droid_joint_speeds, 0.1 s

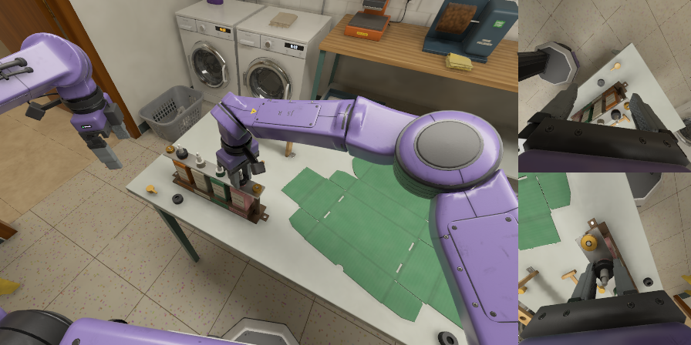R joints 111 -8 65 69 95 88 170, 487 109 157, 0 0 -100, -79 62 -1, 32. L joints 151 69 36 102 -35 -112 -12, 465 402 256, 0 0 -100, 95 31 0, 93. Torso joints 798. Base. Camera 125 10 648, 62 8 -78, 13 -99 0

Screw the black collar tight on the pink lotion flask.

[0.01, -0.01, -0.01, -0.01, -0.01, 0.01, 0.01, 0.50, 0.00, 0.00, 0.00, 0.00, 0.00, 0.00, 0.00, 0.01, 0.000, 0.000, 0.000, 0.00]
